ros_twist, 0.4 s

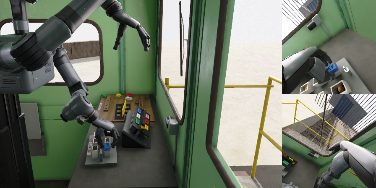R 562 -152 519, 0 0 -100, 100 0 0, 96, tips 17 -13 122, 29 106 123, 6 107 125, -18 107 121. L 450 -130 74, 3 -2 -100, -98 -20 -2, 34, tips 16 -22 124, 26 -72 125, 6 -72 125, -13 -40 65. Base. Camera 655 -1095 639, -5 95 -31, 100 6 1

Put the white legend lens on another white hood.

right_twist: {linear: {x: 0.000, y: 0.000, z: 0.000}, angular: {x: 0.00, y: 0.00, z: 0.00}}
right_gripper: {position: 0.096}
right_thumb: {thumb_x: 0.000, thumb_y: 0.000, thumb_z: 0.000}
right_index: {index_x: 0.000, index_y: 0.000, index_z: 0.000}
right_middle: {middle_x: 0.000, middle_y: 0.000, middle_z: 0.000}
right_ring: {ring_x: 0.000, ring_y: 0.000, ring_z: 0.000}
left_twist: {linear: {x: 0.000, y: 0.050, z: 0.105}, angular: {x: 0.00, y: 0.00, z: 0.02}}
left_gripper: {position: 0.034}
left_thumb: {thumb_x: 0.000, thumb_y: 0.000, thumb_z: 0.000}
left_index: {index_x: 0.000, index_y: 0.000, index_z: 0.000}
left_middle: {middle_x: 0.000, middle_y: 0.000, middle_z: 0.000}
left_ring: {ring_x: 0.000, ring_y: 0.000, ring_z: 0.000}
cmd_vel: {linear: {x: 0.000, y: 0.000}, angular: {z: 0.000}}
